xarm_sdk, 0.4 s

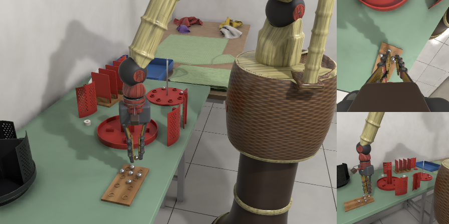R 518 324 76, 0 1 -100, -98 -19 0, 14. Base. Camera 376 1228 699, 4 -89 -46, -100 -5 1
arm.set_servo_cartesian([517.8, 324.5, 75.9, -179.8, 0.6, -78.9])
arm.set_gripper_position(89)
base.move(0.0, 0.0, 0.0)

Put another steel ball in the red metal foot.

arm.set_servo_cartesian([491.8, 222.0, 82.2, -180.1, 0.2, -78.9])
arm.set_gripper_position(55)
base.move(0.2, -0.2, 0.0)
